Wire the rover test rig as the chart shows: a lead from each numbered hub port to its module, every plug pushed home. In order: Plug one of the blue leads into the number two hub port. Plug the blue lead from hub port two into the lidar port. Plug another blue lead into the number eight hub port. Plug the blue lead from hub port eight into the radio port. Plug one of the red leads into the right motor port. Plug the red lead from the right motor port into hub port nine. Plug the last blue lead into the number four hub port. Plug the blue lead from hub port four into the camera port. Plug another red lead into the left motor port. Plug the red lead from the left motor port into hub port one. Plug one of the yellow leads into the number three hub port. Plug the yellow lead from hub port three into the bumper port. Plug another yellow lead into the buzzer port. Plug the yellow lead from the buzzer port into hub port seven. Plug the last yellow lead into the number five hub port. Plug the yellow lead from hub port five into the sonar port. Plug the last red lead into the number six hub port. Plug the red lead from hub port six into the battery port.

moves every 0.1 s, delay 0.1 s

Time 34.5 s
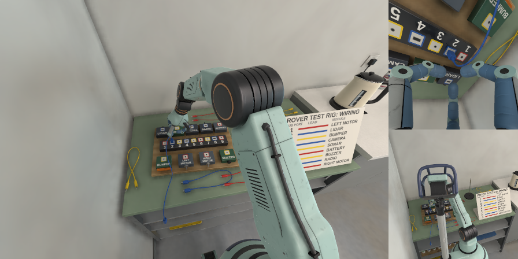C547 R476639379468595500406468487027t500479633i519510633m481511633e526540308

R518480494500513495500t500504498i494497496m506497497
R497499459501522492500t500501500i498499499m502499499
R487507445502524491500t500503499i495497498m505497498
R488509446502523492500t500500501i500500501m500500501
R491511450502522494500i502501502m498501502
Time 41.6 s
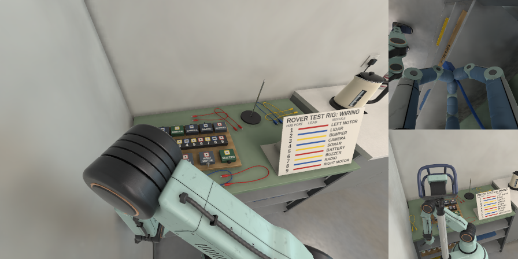C547 R467694287498596526489474596002t500493631i509503633m491503633e481548273

R501481495
R501472492
R501465490
R501462490
R501461493
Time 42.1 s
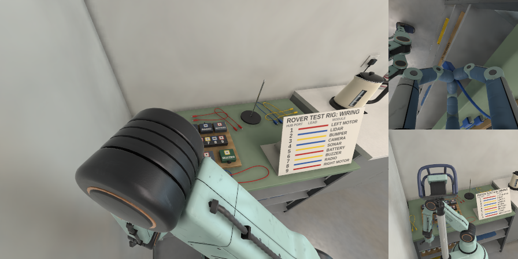C547 R467677282498596526489474596002t500493631i509503633m491503633e492533266

R501458496500500499500
R501467499
R500485500
hold
hold
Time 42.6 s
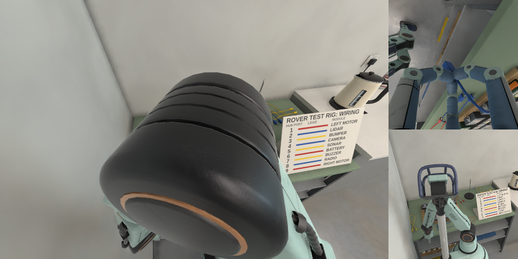C547 R467664281498596526489474596002t500493631i509503633m491503633e502523262

R500500500
hold
hold
hold
hold
Rt500488508i492497494m508497494
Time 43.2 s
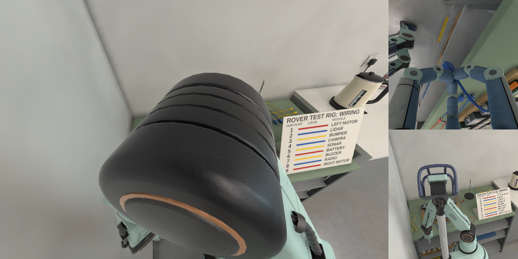C547 R467664281499596526489474596002t500493631i509503633m491503633e502523262

Rt500490507
Rt500488508
Rt500488506i492498495m508499495
Rt500490505
Rt500492502
